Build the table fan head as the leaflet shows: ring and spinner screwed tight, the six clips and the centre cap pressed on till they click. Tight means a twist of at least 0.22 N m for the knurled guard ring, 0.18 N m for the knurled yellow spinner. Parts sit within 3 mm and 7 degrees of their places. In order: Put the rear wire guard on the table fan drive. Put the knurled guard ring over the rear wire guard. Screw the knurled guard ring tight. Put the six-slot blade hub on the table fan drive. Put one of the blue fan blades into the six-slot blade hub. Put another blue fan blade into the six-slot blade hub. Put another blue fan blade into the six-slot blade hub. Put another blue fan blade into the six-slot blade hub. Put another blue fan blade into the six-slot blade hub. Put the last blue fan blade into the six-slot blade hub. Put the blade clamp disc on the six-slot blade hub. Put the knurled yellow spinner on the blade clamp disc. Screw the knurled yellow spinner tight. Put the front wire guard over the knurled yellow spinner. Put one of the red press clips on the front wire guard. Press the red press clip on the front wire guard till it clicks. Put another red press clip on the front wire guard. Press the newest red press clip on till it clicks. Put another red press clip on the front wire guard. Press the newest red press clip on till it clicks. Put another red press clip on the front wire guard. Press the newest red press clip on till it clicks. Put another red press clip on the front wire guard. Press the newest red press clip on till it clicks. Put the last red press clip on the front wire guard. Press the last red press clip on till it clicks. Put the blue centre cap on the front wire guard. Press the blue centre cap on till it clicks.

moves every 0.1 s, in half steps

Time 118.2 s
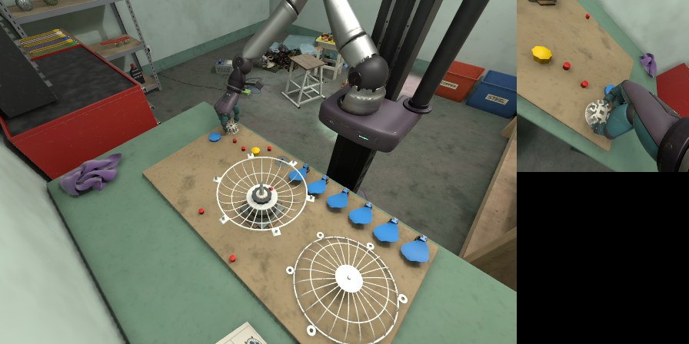C548 R468646443500600500437499422024t515518624i515571625m507543564r490541558l479540552e546539491

R508456476
R515438460
R521416436500502500500t501512498m500501499r499502499l500501499
R525398420
R527388410500504500500
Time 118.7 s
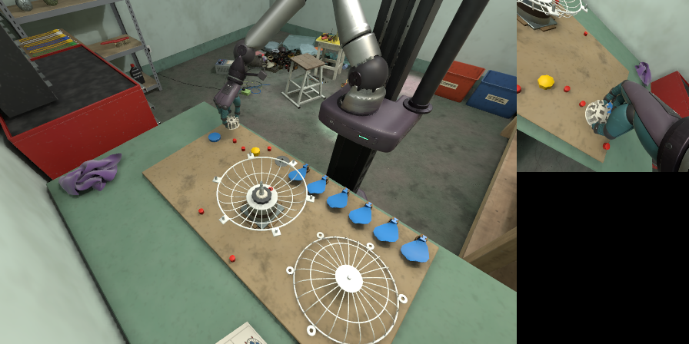C548 R470633434499600500436499423025t515519624i515572625m507545563r490543556l478542551e551528483

R530384406500504500500
R534390399500506500500
R536400391500506500500t501514498i502487497
R540424377t501516497i502484496
R542446367500504500500t501514498i502487497
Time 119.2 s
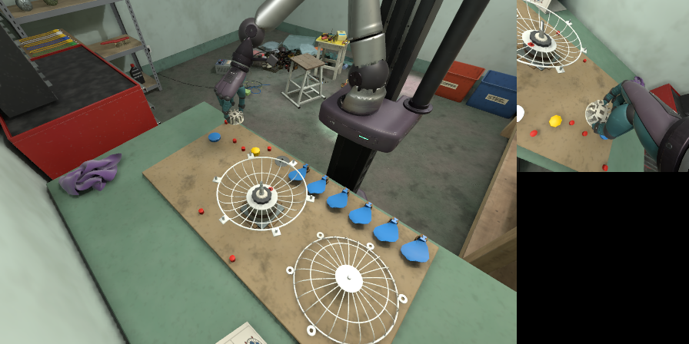C548 R477612413499600500433500425024t515519624i515571625m507545563r490543556l478542551e562512464

R544470359498506500500t501511498i502489498
R546486355
R546496353498506500500i501489498
R546498355
R544498357500504500500e493488422
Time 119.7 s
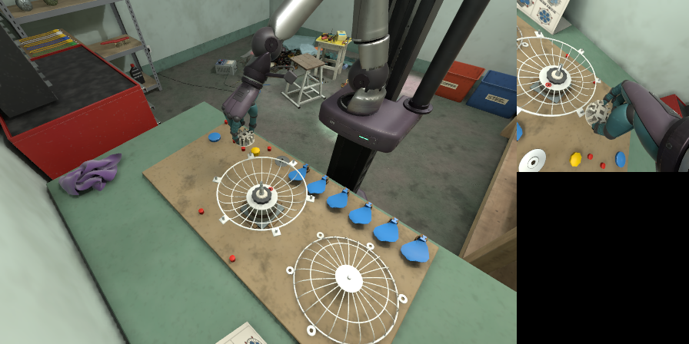C548 R487608380500600500431500428025t515519624i515572625m507545563r490543556l478542551e564506444

R544498361500504500500e487494432
R542500367498504500500e483498436
R540500375498504500500e485500434
R536504393e489500434
R529506410e491502440
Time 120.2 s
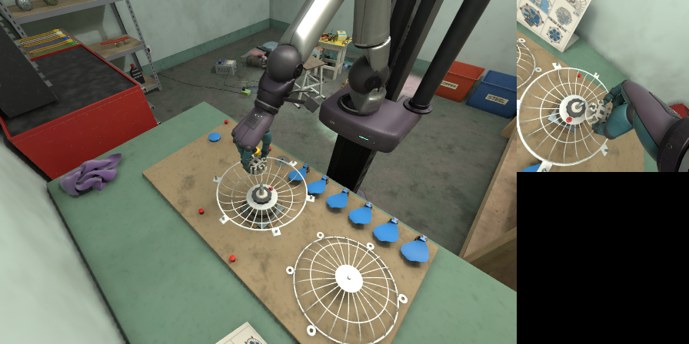C548 R495609354500600500429500430025t515519624i515572625m507545563r490543556l478542551e561505430

R523508434e493502454
R517506454e495504468
R510504476e496502482
Re498502492
hold
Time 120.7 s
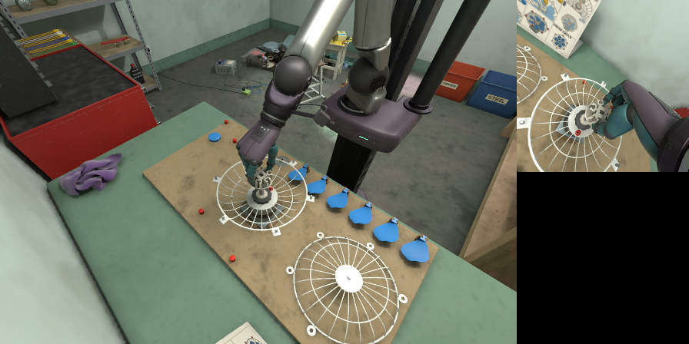C548 R498610346500600500429500430025t515519624i515572625m507545563r490543556l478542551e560506424

hold
R500498502
hold
R500498504
hold
R500498506
R500498504
hold
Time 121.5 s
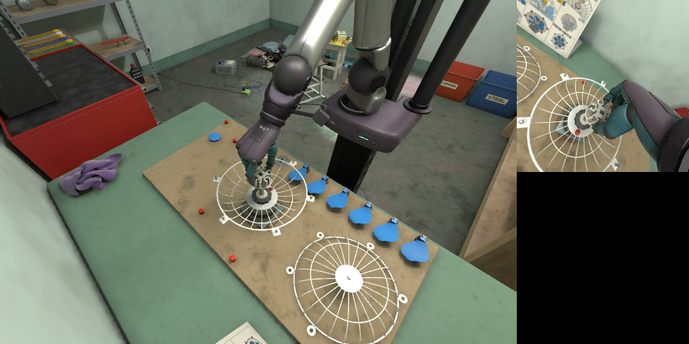C548 R498610347500600500429500430025t515519624i515572625m507545563r490543556l478542551e560506424

hold
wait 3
R502504502500502502500
R504510504
R506516504
R504516504
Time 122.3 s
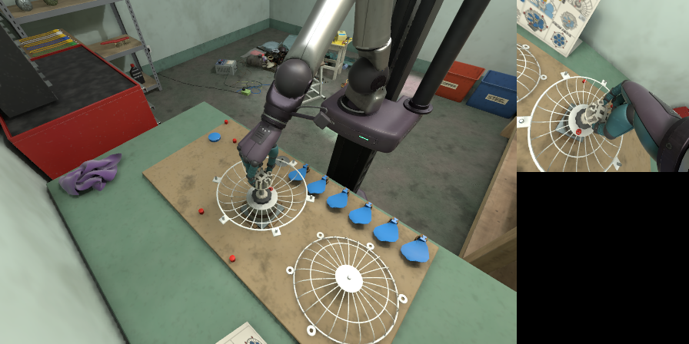C548 R498612347499600500428499430025t515519624i515572625m507545563r490543556l478542551e560506423

R500512502
R500506502
hold
hold
hold
R502510502
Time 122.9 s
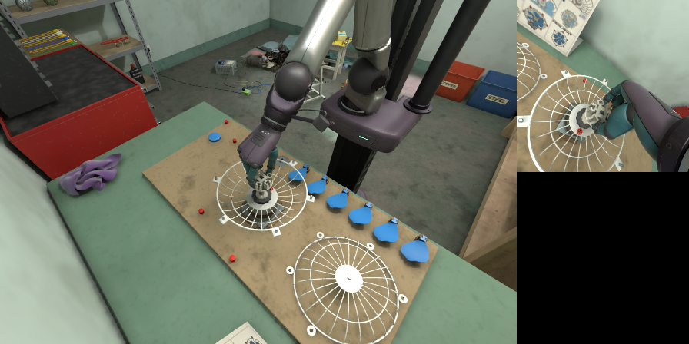C548 R498613347499600500428499430025t515519624i515572625m507545563r490543556l478542551e560506422

R502520502
R502528502
R500526502
R500522502
R500516502
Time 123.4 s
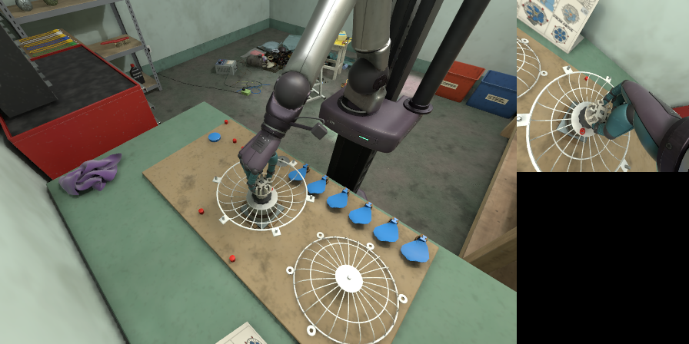C548 R498618347499600500428499430025t515519624i515572625m507545563r490543556l478542551e558507419

R502510502
hold
hold
hold
R500510502
R500520502
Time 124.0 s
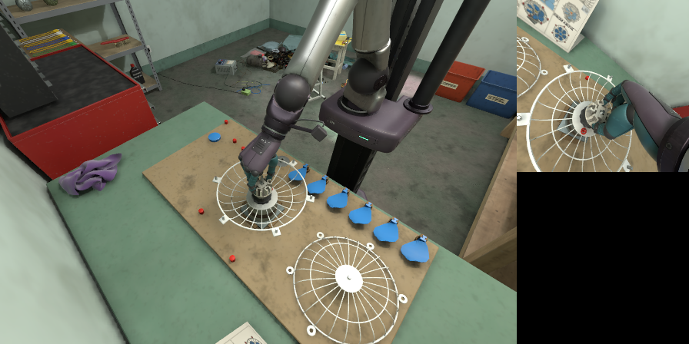C548 R498620347499600500428499430025t515519624i515572625m507545563r490543556l478542551e557507418

R500526502
R502524502
R502514502
hold
hold
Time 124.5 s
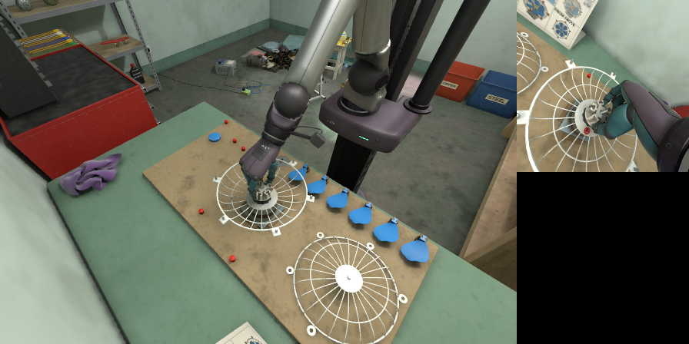C548 R498624347499600500428499430025t515519624i515572625m507545563r490543556l478542551e556508414

hold
R500500502
hold
R500502502
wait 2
Rt501514498i502487497
Rt501516497i502485496
Rt501519497i502483496
Rt501521496i502481496
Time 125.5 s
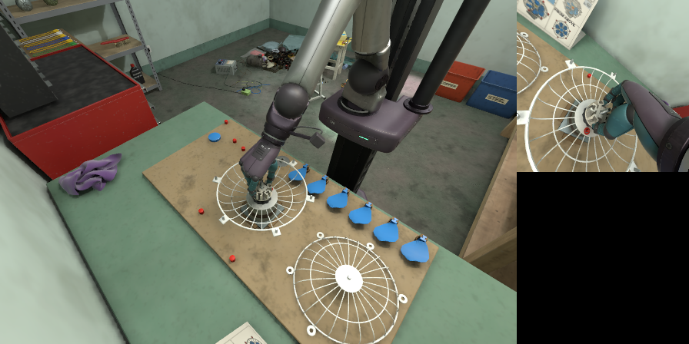C548 R498624347499600500428499430024t515519624i515571625m507545563r490543556l478542551e556508414

Rt501511498i502491498
Rt500499500i501500500
Rt500497500i500502500
Rt500496500i500504500
Rt500490500i500511500m500499503r500499502l500499501
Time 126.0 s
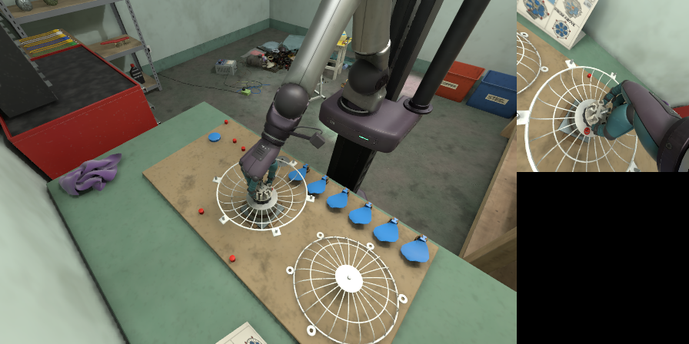C548 R498625347499600500428499430030t515515624i515575625m507545563r490543556l478542551e556508414

Rt500488500i500515500m500499506r501497503l501497503
Rt501492500i500510500r500498506l501498505
Rt501499500i500503500m500500506r500499504
Rt500502500m500500506l500500502
Rm500500506r500500502l500500503
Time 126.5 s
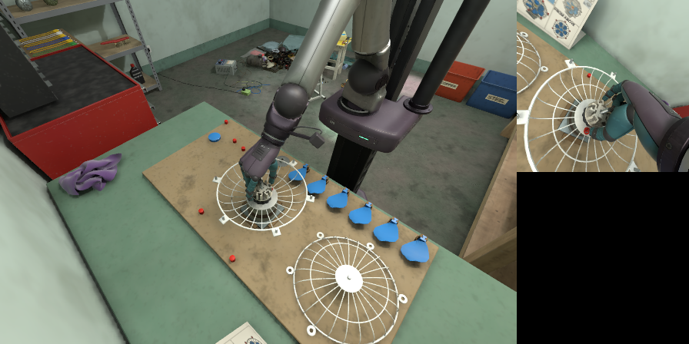C548 R498624347499600500428499430043t515507624i515586625m507544570r490540561l479539556e556508414

Ri500499500m500500505r500500502
Rm499500504r500500502l500500503
R502490502r500500502
R502474502r500500502
R502460502r500500502l501500501
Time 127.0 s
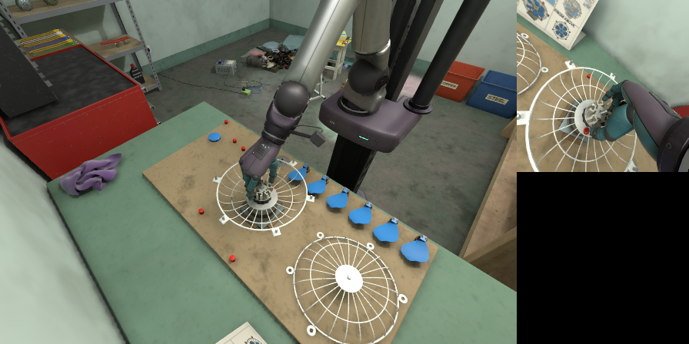C548 R498623347499600500428499430042t515508624i515585625m506544576r490540565l478539559e556508415

R500452502m500499499
R500460502m501500498
R500474502
hold
hold
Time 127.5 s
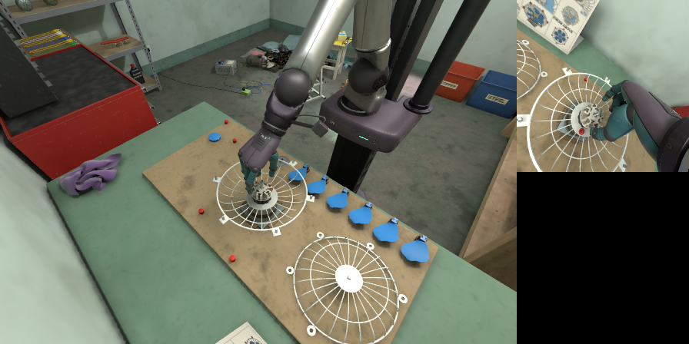C548 R498617347499600500428499430042t515508624i515585625m507544575r490540566l479539560e558507420

hold
hold
hold
hold
hold
R502498504
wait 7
R514496496498494500500t500511500i500488500
R528494492498488500500
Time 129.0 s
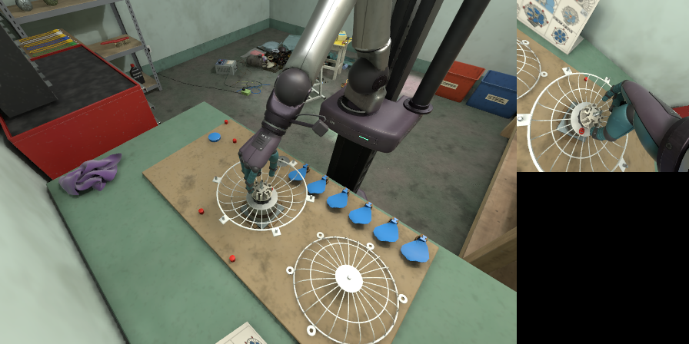C548 R498616347499600500429499430038t515510625i515583626m507544575r490540566l479539560e558507420

R546494503500474500500t500510500i500488500
R552494521500464500500t500509500
R551498539500458500500t500504500
R547496547500456500500t501506499i501490498m500500499r500500499l500500499e481508590
R545498549500456500500t501503500i500497500m499500500r500500501l500500499e478512594
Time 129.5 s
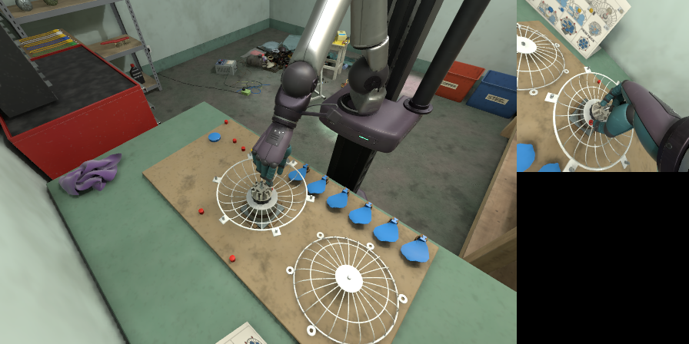C548 R507616350499600500444499417020t515523625i515571626m507544574r490540566l479539560e557507432

R547498557500450498500t501508498i501492498m500500499r500500499e474520606
R551500565500444498500t500501500i499503500m500500501r500500501l500500501e466534625
R555498573500438498500i499503500
R557498575500434500500t499497501i499504501
R557498573500432500500
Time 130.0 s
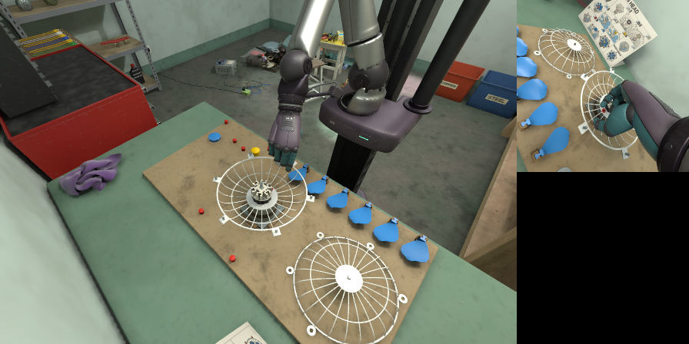C548 R519616364499600500484500401015t515526624i515568625m506544575r490540566l478539560e551513457

R555502571500432500500
R551510565500432498500m500500499
R547518561500434498500
R541530553502436498500
R537544547502440498500
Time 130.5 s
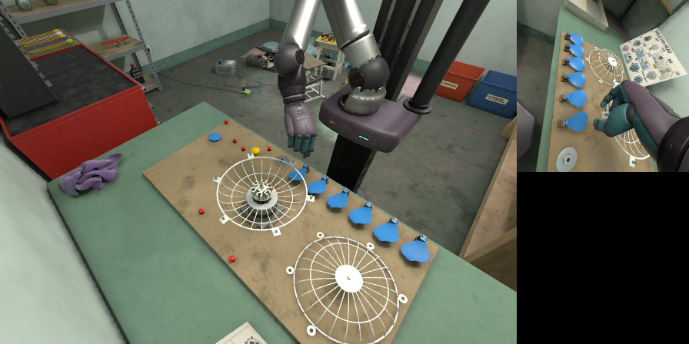C548 R529618377499600499531499405016t515525624i515568625m506544574r490540566l478539560e543529478

R533564537502442498500
R528582528502446498500
R522588520502452500500
R516582514502462500500
R512564510500476500500
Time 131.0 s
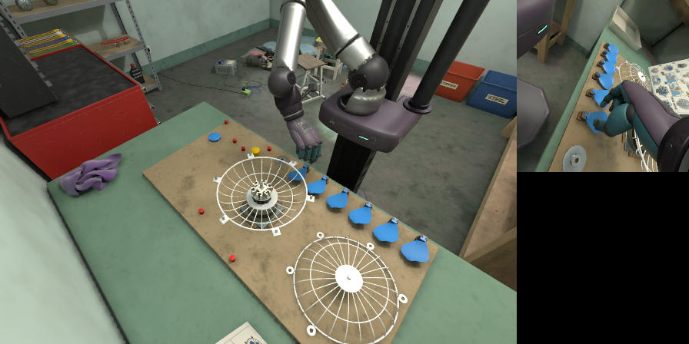C548 R534633383500600500563500423016t515525624i515568625m506544574r490540567l478539560e529542479

R508546508500488500500
R506526506
R504512504
hold
hold
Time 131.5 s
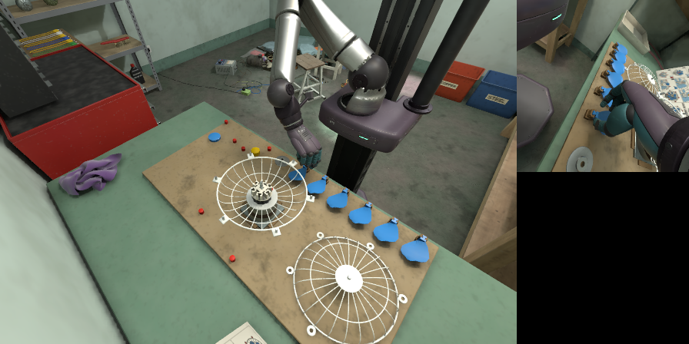C548 R535639384500600500567500426016t515525624i515568625m506544574r490540567l478539560e526545478

hold
hold
hold
R502500498
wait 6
R500512500
R500524498
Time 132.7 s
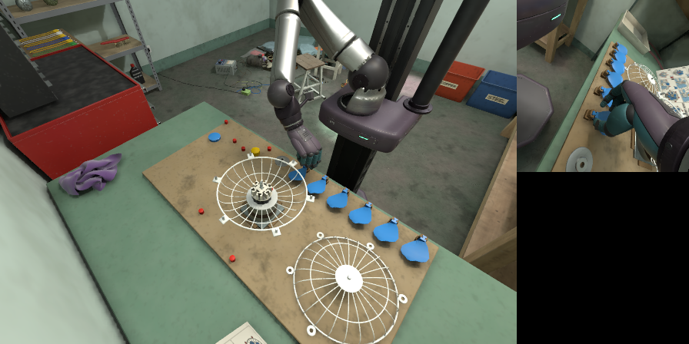C548 R535640384500600500567500426016t515525624i515568625m506544574r490540567l478539560e525545478

R500530498
R500528498
R500518500
hold
hold
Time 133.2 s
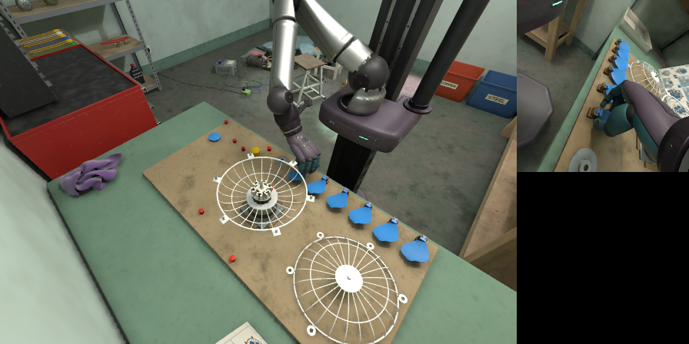C548 R535645383500600500567500426016t515525624i515568625m506544574r490540567l478539560e522548476

hold
Rt500505500i500496500
hold
Rt500505500i500496500
Rt500504500i500496500
Rt500504500i500496500
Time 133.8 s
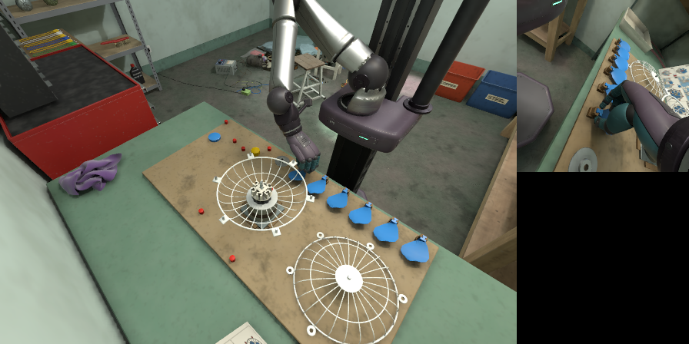C548 R535645383500600500567500426008t515530625i515564625m506544574r490540567l478539560e522548476

Rt500499500i500495500
Rt500499500i500495500
Ri501495500
Ri501495500
Rt500502500i500498500
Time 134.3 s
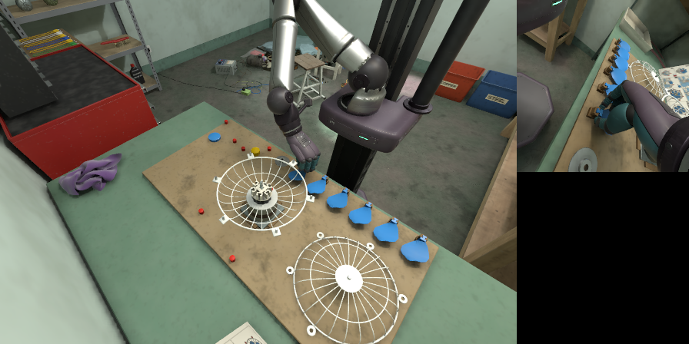C548 R535645383500600500567500426006t514530625i516557626m506544574r490540567l478539560e522548476

Rt502514496i502488495m500500499r500500498l500500498
Rt502521493i503481492m500500497r500500497l501500497
Rt502516495i503486494r500500497
Rt502516495i503485494m500500497r500500497l501501497
Rm500500497r500500497
Rm500500497r500500497l500500498
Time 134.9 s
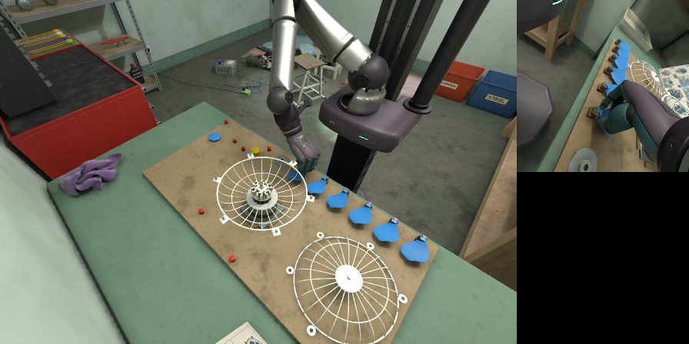C548 R535645383500600500567500426003t515532624i517556625m506544570r490540562l479540556e522548476

Rm500500497r500500497l500500498
hold
Rm500500497r500501497l500501498
hold
R502496500m500500497r500501498l500501498
R502494500506500506500
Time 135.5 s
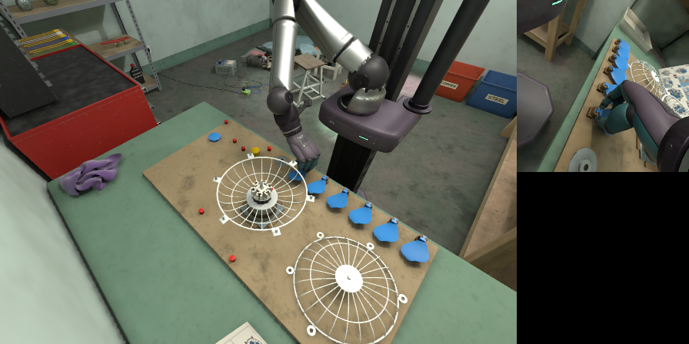C548 R535645383500600500567500426003t515532624i517556625m507544565r490541558l478541552e522548476

R504492498516500516500m500501498r500501499
R504492498518500518500t502519493i502482492l500501499
R504492498514500514500t503522492i503478490r499501499
R500494502496500496500t503525490i505475488r499501499
R498494504472500474500t504528488i506472486
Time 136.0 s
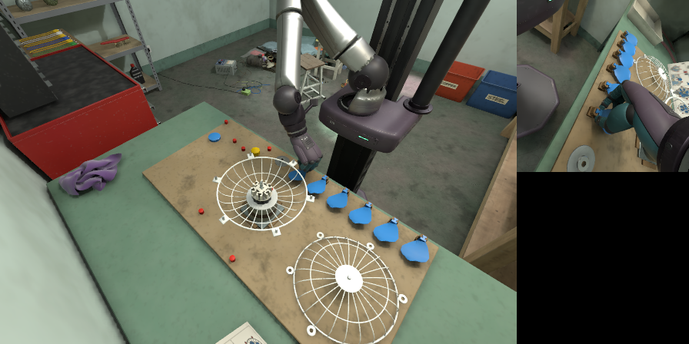C548 R535645383493599508567511426003t515533624i516556625m507545563r490542556l478542551e524539469

R496494506465500465500t504531486i506470484
R498494504470500474500t504533485i506469483
R502494500496500498500t505532485
R506494496526500524500
R508494494535500537500
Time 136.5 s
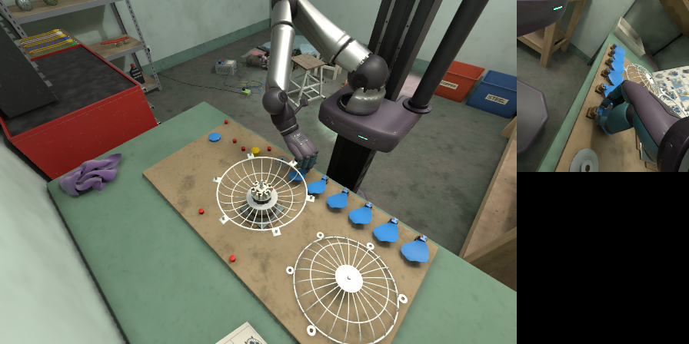C548 R534644383506600493567491426002t515534624i517556626m507545563r490543556l478542551e522551479

R508494494528500528500
R502494500502500504500
R498494504476500476500
R496494506465500465500
R498494504472500474500
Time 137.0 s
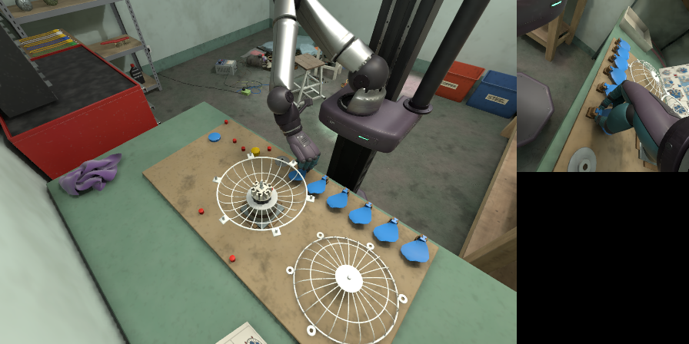C548 R534644383503600497567496426002t515533624i517556625m507545563r490543556l478542551e522550478

R502494500496500498500
R506494496526500524500
R508494494535500535500
R506494496528500528500
R502494500502500504500
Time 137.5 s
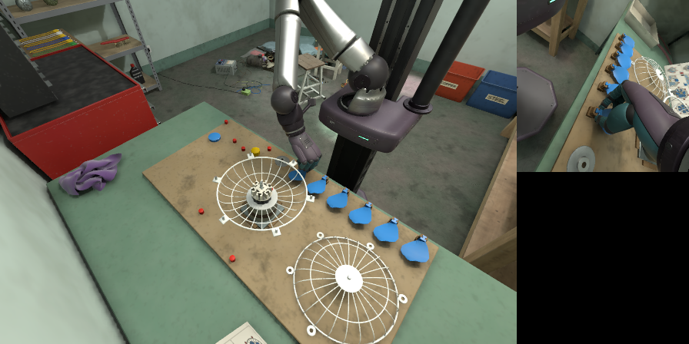C548 R535644383495600505567507426002t515533624i517556625m507545563r490543556l478542551e524540469

R498494504474500476500
R496492506465500465500
R498492506472500474500
R502494500496500498500
R506494496526500524500
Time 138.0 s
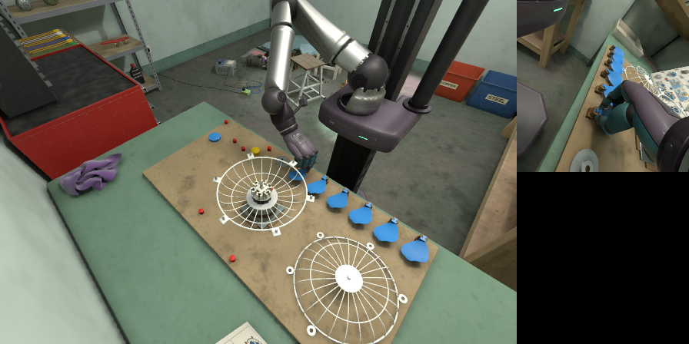C548 R534644383507599492567490426002t515534624i517556625m507545563r490543556l478542551e522554482

R508492494535500535500
R506492496528500528500
R502492500502500504500
R498494504474500476500
R496492506465500465500
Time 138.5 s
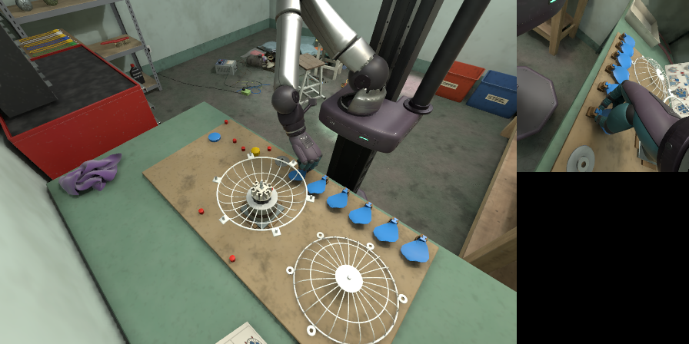C548 R535644383496600503567505426002t515533624i517556625m507545563r490543556l478542551e523543473

R498494506472500474500
R502494500492500492500
R506492498510500510500e504464478
R506492496518500516500e503444460
Re505454468
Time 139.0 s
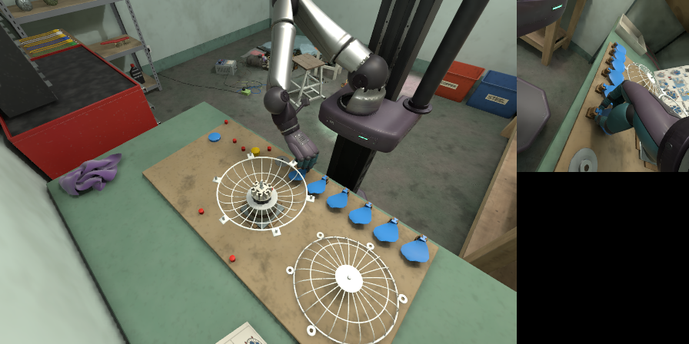C548 R534644383503600497567496426002t515533624i517556625m507545563r490543556l478542551e522550478

hold
hold
R502492500500500502500
hold
hold
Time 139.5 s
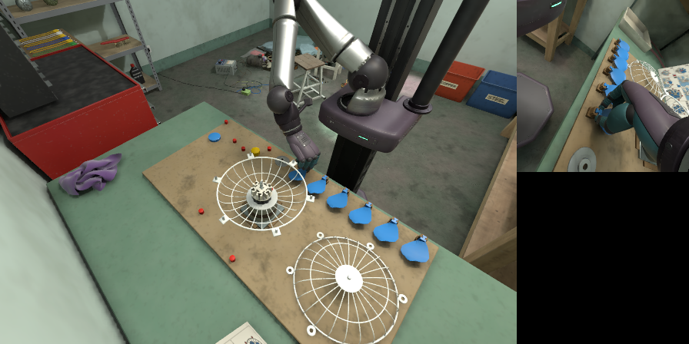C548 R534644383500600500567500426002t515534624i517556625m507545563r490543556l478542551e523547476

R504492500510500510500
R504492498518500518500
R504492498518500518500
R504492500508500508500
R500492504484500484500
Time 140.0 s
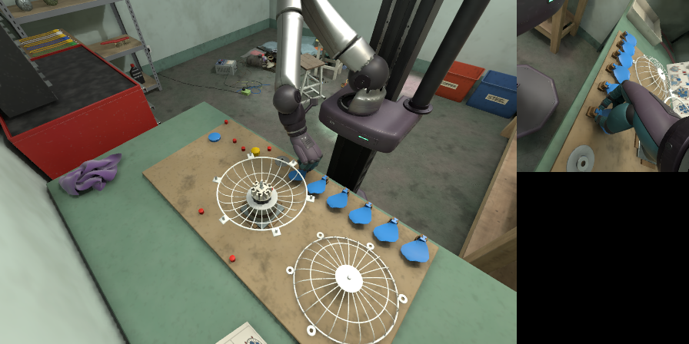C548 R535644383492599507567511426002t515533624i517556625m507545563r490543556l478542551e524539469

R498492506467500465500
R498492506467500467500
R500492502482500484500
R506492498512500512500
R508492494533500533500
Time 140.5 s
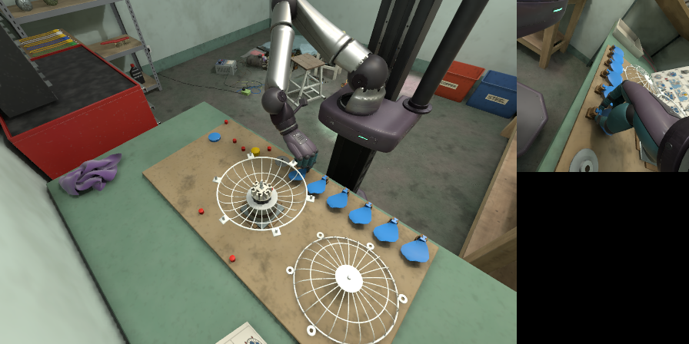C548 R534644383506600494567491426002t515534624i517556626m507545563r490543556l478542551e522553481

R508492494533500533500
R504492498518500518500
R500492504488500490500
R498492506467500467500
R498492506467500467500
